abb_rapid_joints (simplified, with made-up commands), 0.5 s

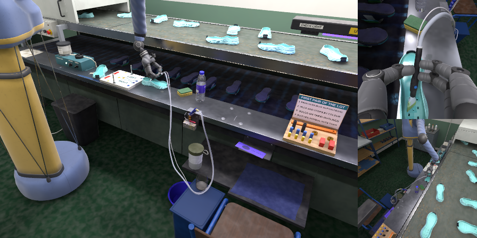R joints 12 87 -63 99 -67 -40 -40, 242 -888 838, -30 -54 -78, -85 52 -3, 6, tips 0 -17 158, 15 13 159, -15 11 159. Torso joints 914. Base. Camera -1419 -1101 1562, 83 3 -55, 4 -100 1
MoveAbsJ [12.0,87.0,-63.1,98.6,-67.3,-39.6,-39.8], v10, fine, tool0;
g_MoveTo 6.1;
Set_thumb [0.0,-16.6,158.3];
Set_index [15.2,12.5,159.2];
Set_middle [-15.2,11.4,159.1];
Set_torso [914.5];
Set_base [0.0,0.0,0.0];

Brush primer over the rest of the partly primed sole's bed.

MoveAbsJ [12.8,85.9,-62.5,99.4,-70.6,-40.6,-37.7], v40, fine, tool0;
g_MoveTo 0.0;
Set_thumb [0.0,0.0,148.0];
Set_index [15.2,-4.3,147.9];
Set_middle [-15.2,-0.5,153.2];
